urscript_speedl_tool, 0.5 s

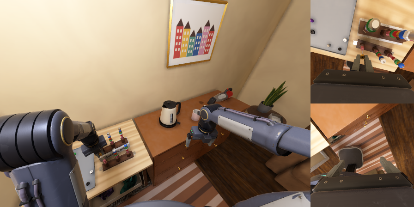R 232 505 318, 0 100 0, 100 0 5, 110. L -326 608 314, 1 100 0, 78 -1 63, 12. Base. Camera 1568, 0 60 80, 100 0 0

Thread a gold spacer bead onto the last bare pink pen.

speedl(in_tool([0.000, 0.000, 0.000, 0.00, 0.00, 0.00]), a=5) # right
rq_move(0) # right
speedl(in_tool([0.001, -0.002, 0.046, 0.00, 0.00, 0.00]), a=5) # left
rq_move(255) # left
set_base([0.000, 0.000, 0.000])
